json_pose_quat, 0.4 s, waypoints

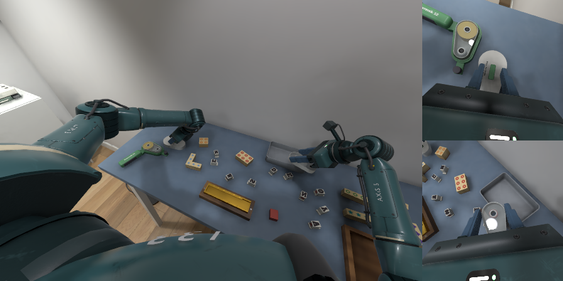R 592 -86 950, 31 60 -74, 89 -45 0, 51. L 514 435 888, 0 65 -76, 100 0 0, 36. Base. Camera 103 36 1398, 65 32 -69, 44 -90 0
{"right": {"position": [0.592, -0.086, 0.950], "rotation": [0.189, -0.795, -0.488, -0.309], "gripper": 0.051}, "left": {"position": [0.514, 0.435, 0.888], "rotation": [0.242, -0.665, -0.663, -0.244], "gripper": 0.036}, "base": [0.000, 0.000, 0.000]}

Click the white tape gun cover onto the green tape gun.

{"right": {"position": [0.592, -0.086, 0.951], "rotation": [0.187, -0.793, -0.488, -0.312], "gripper": 0.041}, "left": {"position": [0.514, 0.435, 0.884], "rotation": [0.246, -0.662, -0.665, -0.245]}}
